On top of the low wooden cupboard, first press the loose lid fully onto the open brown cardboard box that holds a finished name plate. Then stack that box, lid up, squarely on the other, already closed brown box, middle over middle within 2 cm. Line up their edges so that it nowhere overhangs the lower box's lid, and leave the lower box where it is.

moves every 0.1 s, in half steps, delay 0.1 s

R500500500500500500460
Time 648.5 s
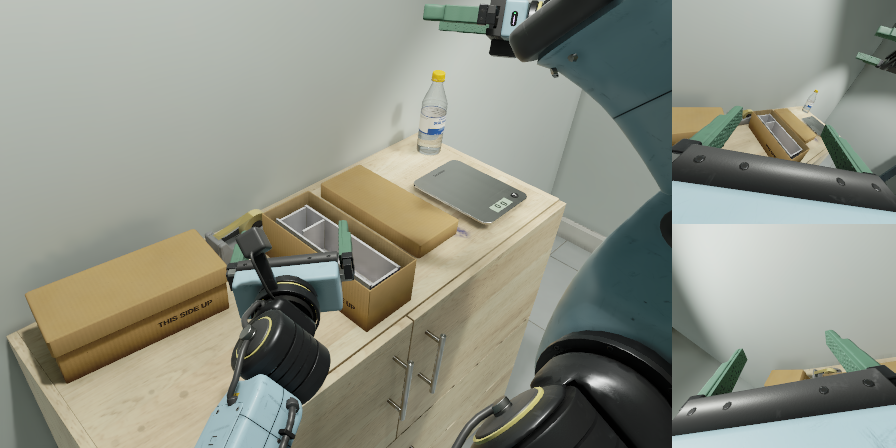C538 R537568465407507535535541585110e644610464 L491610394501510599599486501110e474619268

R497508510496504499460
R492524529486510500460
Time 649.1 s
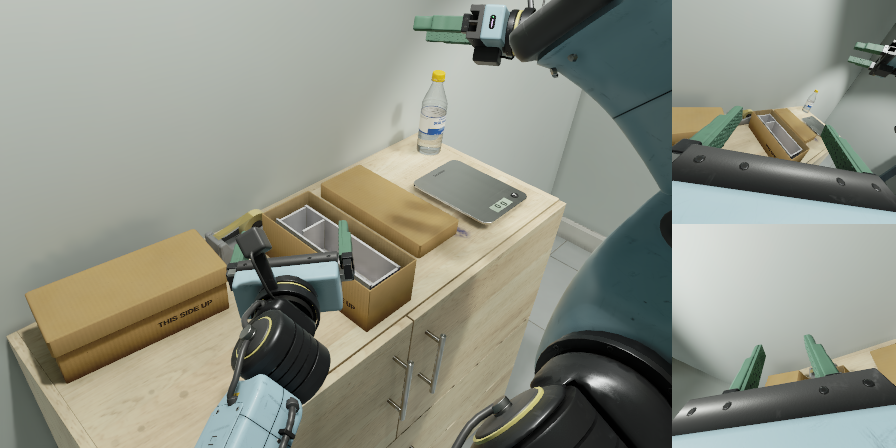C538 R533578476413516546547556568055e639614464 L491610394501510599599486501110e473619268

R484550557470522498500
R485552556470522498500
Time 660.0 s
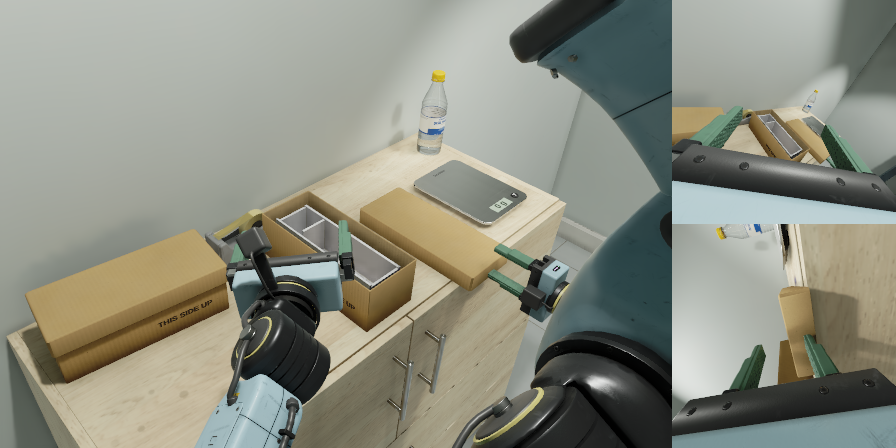C538 R582683464431502573502600499055e653665361 L491610394501510599599486501110e473619268

R499512502
R498520499
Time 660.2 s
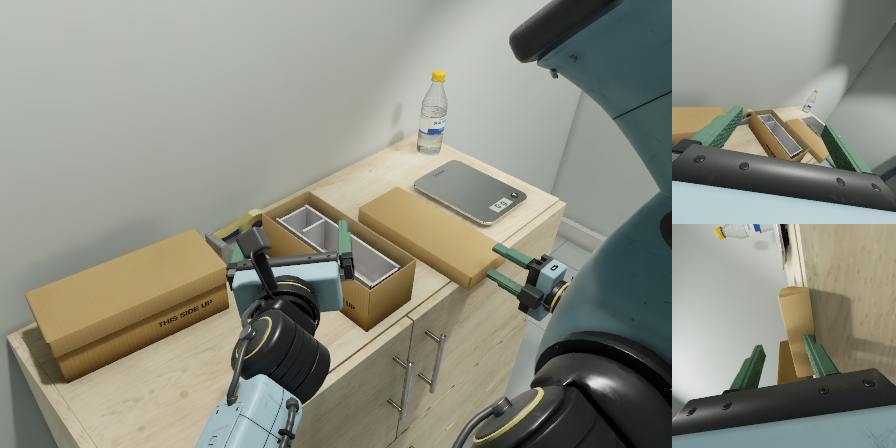C538 R582684465431502572502600499055e652666361 L491610394501510599599486501110e473619268

R500524500
R499522502
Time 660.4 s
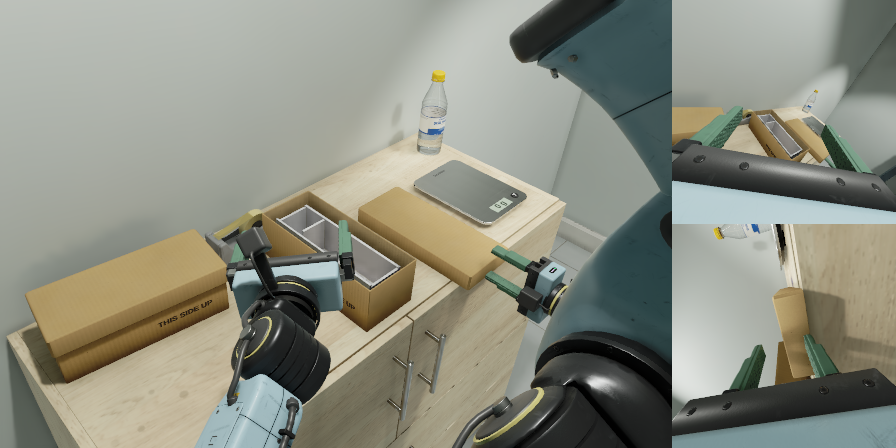C538 R581686464431502572502600499055e649666361 L491610394501510599599486501110e473619268

R498516503
R497508505
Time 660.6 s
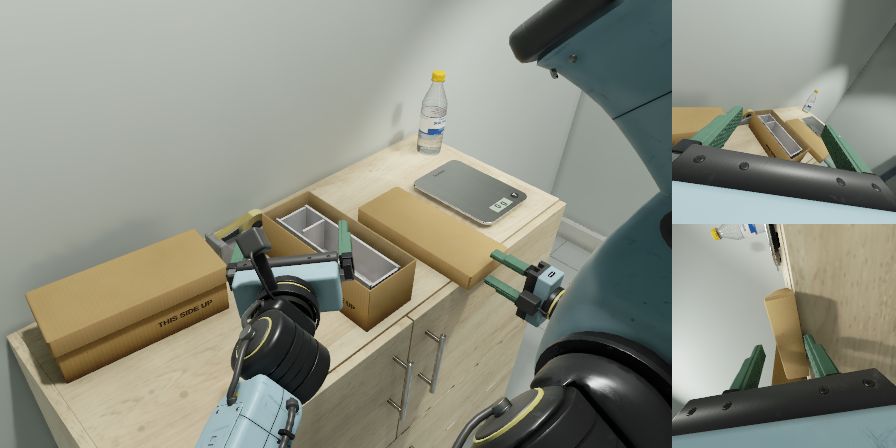C538 R581689465431502572502600499055e648667361 L491610394501510599599486501110e473619268

hold
R499500502
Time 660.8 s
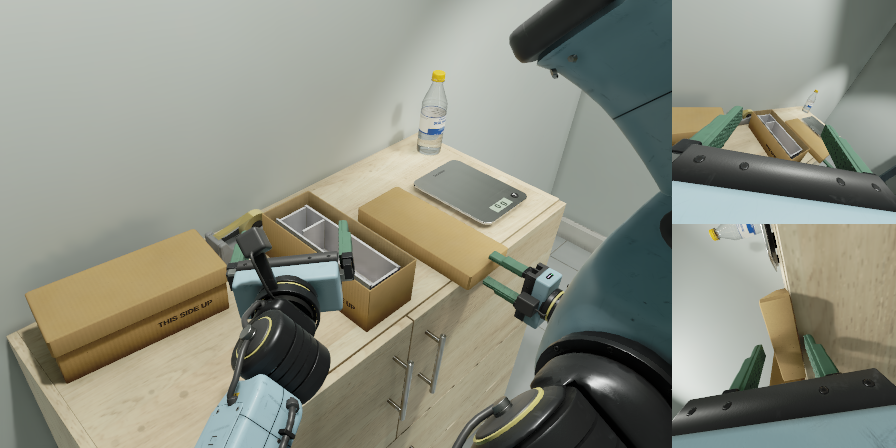C538 R581689465431502573502600499055e647667361 L491610394501510599599486501110e473619268

R498500499500500500473
hold
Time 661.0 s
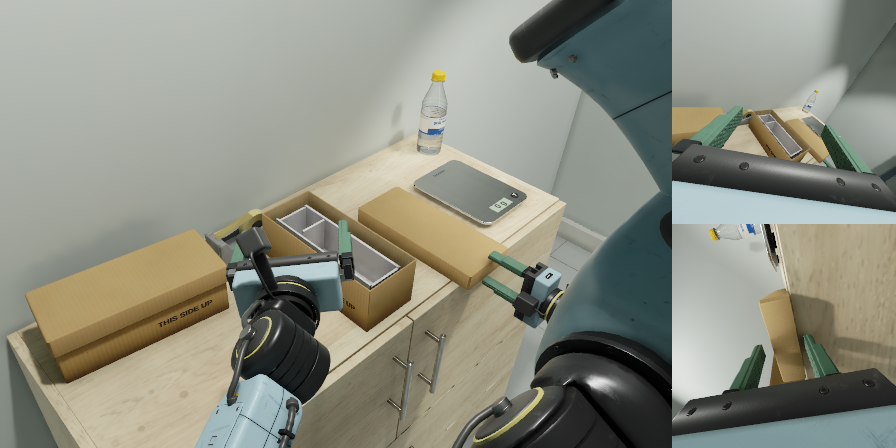C538 R581689465431502573502600499055e647667361 L491610394501510599599486501110e473619268

R500500500
hold
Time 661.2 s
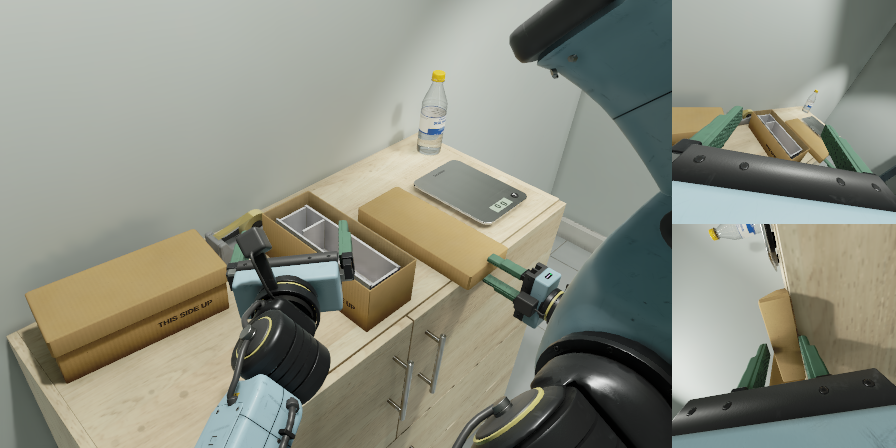C538 R581689465431502573502600499035e647667361 L491610394501510599599486501110e473619268

hold
R500500500500500500492
hold
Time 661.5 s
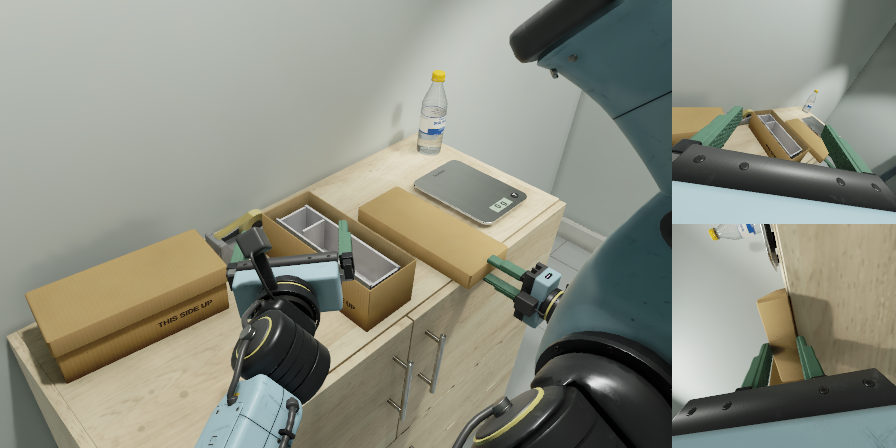C538 R581689465431502572502600499035e647667361 L491610394501510599599486501110e473619268

hold
R499470502
R497440505497500500500
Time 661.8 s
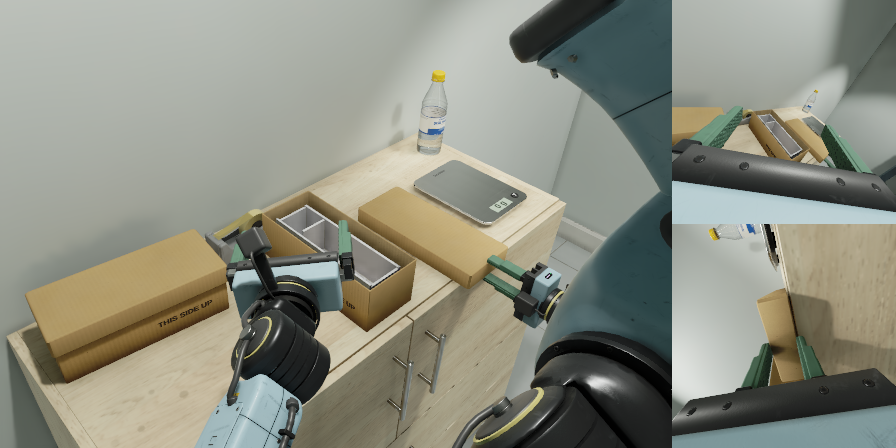C538 R581687465431502573502600499035e649667362 L491610394501510599599486501110e473619268

R495416507
R493402507497500500500
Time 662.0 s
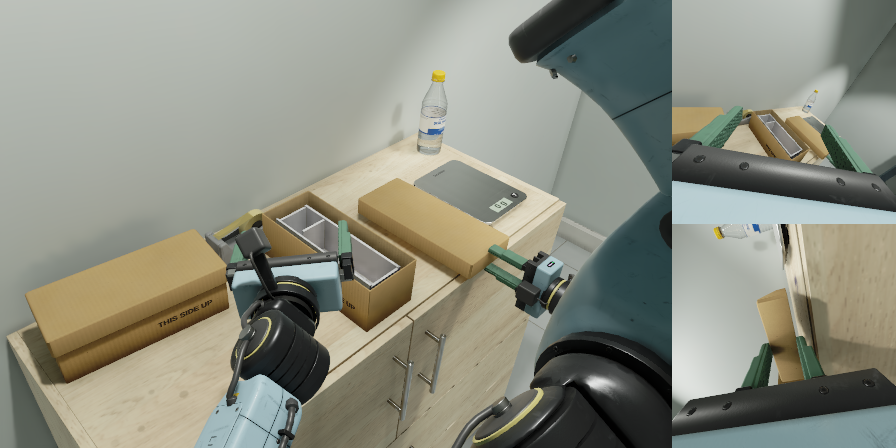C538 R580678466431503573502600498035e659664367 L491610394501510599599486501110e473619268

R485396504497500500500
R475402497496500502500
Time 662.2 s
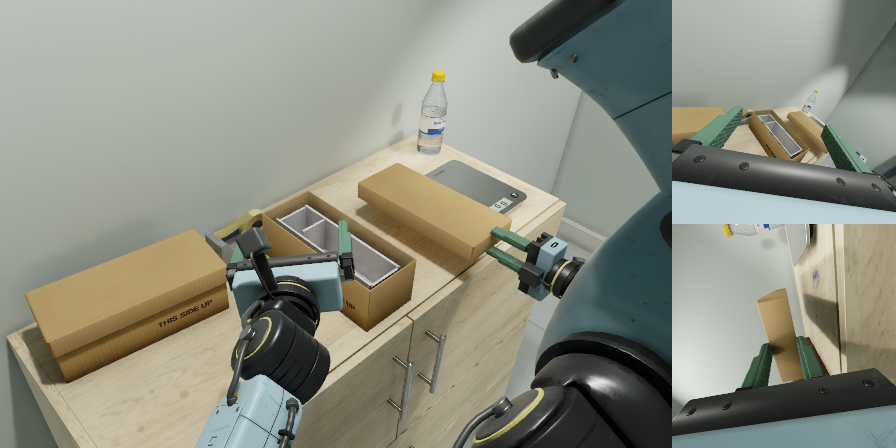C538 R579670467431503573501600497035e667662373 L491610394501510599599486501110e473619268

R456418483494500501500
R437436468492500501500
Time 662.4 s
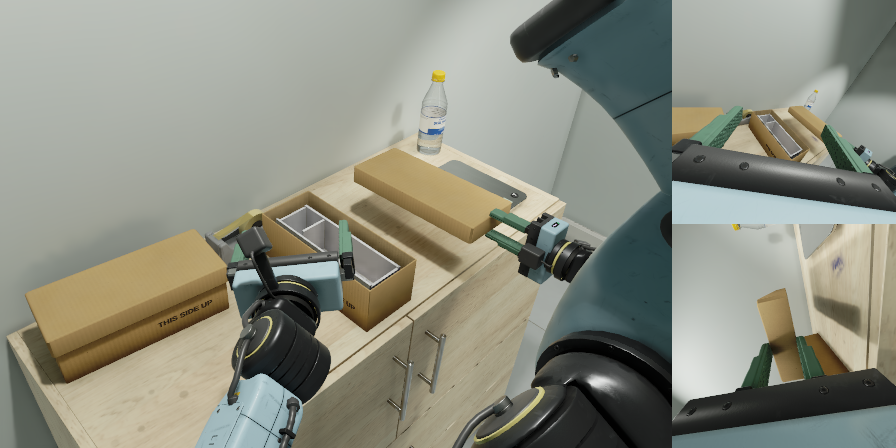C538 R574658465431505573500600494035e678655394 L491610394501510599599486501110e473619268

R424452458490500500500
R418462454490500500500
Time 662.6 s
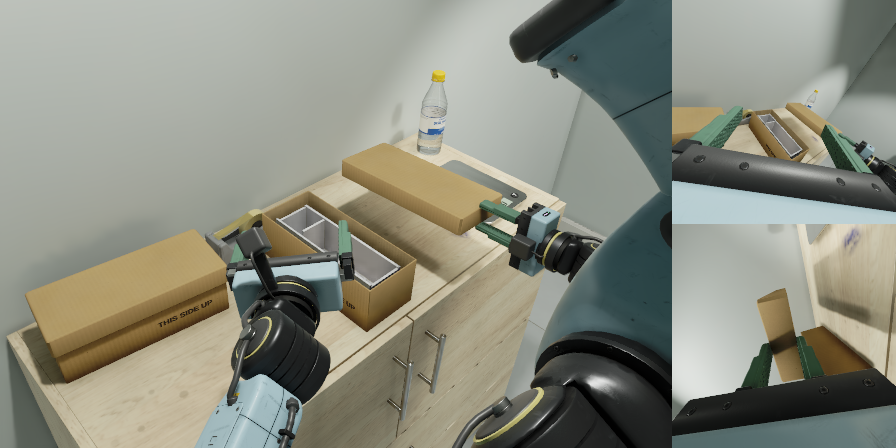C538 R566652461432507573500599490035e674657401 L491610394501510599599486501110e473619268

R414466451489500502500
R413466450489502502500
